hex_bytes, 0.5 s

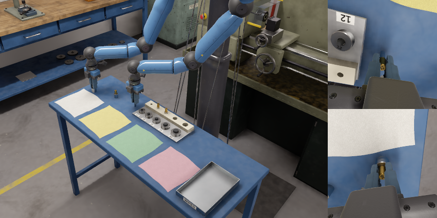R -403 1101 1713, 0 100 0, -76 0 65, 13. L -137 1097 1557, 0 100 0, -76 0 66, 13. Base. Camera 1141, 2 59 80, 100 -3 0

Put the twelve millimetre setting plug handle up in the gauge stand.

800800800800800800FFF79E74753E800800800FFF800800800
